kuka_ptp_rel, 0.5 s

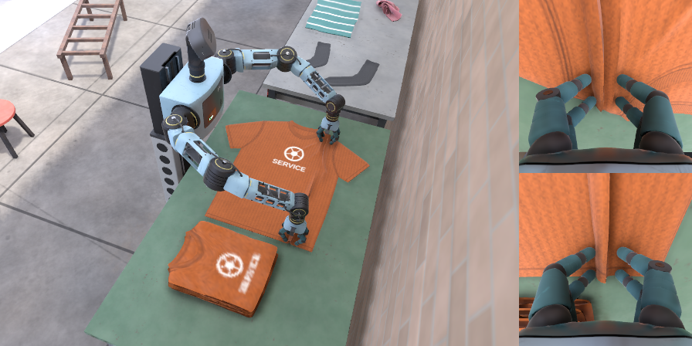R joints 94 36 -120 55 109 -70 15, 593 -328 17, 0 0 -100, 100 0 0, 28, tips 19 -21 131, 19 23 131, -19 22 131, -19 -23 131. L joints 95 32 -120 61 108 -69 23, 589 272 16, 0 0 -100, -100 1 0, 33, tips 19 23 131, 19 -27 131, -19 -22 131, -19 23 131. Torso joints 644. Base. Camera 689 -1150 1366, -19 62 -76, 94 34 4

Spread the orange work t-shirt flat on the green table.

R: GRIP(11.1)
R: SET_thumb({thumb_x 0.0, thumb_y 6.7, thumb_z 0.1})
R: SET_index({index_x 0.0, index_y -6.1, index_z 0.0})
R: SET_middle({middle_x 0.0, middle_y -5.6, middle_z -0.1})
R: SET_ring({ring_x 0.0, ring_y 6.7, ring_z -0.1})
L: PTP_REL {A1 -0.03, A2 -0.05, A3 0.01, A4 -0.09, A5 0.02, A6 -0.01, A7 -0.04}
L: GRIP(25.2)
L: SET_thumb({thumb_x 0.0, thumb_y -7.5, thumb_z 0.1})
L: SET_middle({middle_x 0.0, middle_y 6.6, middle_z 0.2})
L: SET_ring({ring_x 0.0, ring_y -6.4, ring_z 0.0})
